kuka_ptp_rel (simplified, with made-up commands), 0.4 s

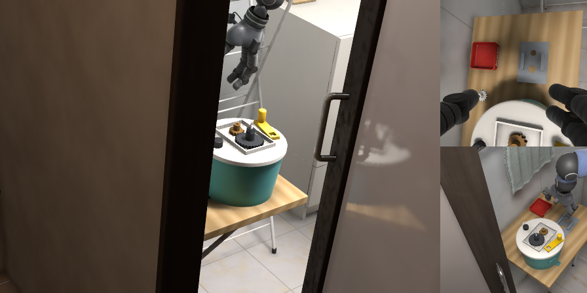R joints 122 53 -122 111 -76 -7 -46, 792 -429 263, 32 -20 -93, -94 -20 -28, 87, tips 0 -56 177, 15 54 178, -15 54 178. Torso joints 636. Base. Camera 1647 1128 1083, -42 -75 -50, -89 44 10

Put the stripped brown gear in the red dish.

PTP_REL {A1 2.07, A2 -10.51, A3 -4.33, A4 11.64, A5 -0.76, A6 -11.29, A7 21.25}
GRIP(87.5)
